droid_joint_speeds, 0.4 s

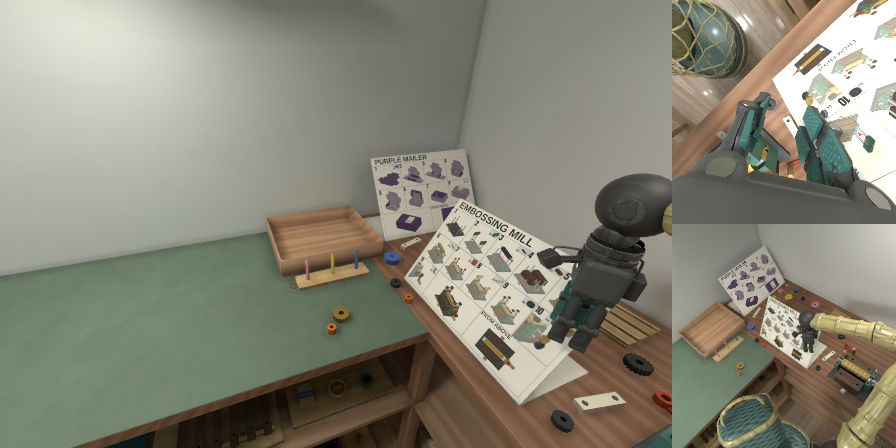R joints 128 37 62 112 118 77 -22, 652 -94 203, -1 2 -100, 100 -7 -2, 45. Torso joints 595. Base. Camera 126 49 598, 74 48 -47, 55 -84 0

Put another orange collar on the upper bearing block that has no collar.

[-0.26, -0.39, 0.13, -0.28, -0.07, -0.07, -0.57, 0.59, 0.000, 0.000, 0.000, 0.000]
